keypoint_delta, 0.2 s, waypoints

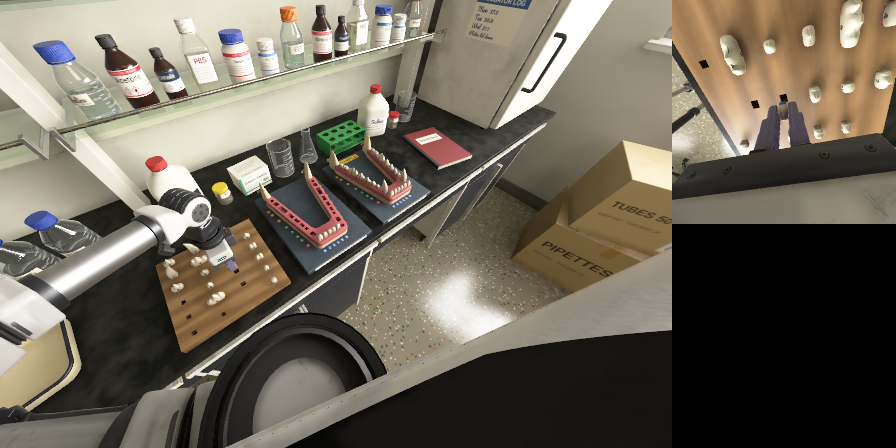R -283 540 283, 0 100 0, -61 0 79, 13. Base. Camera 610, 0 79 61, 100 0 0

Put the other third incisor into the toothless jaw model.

R521465509498500504504500497 B500500500
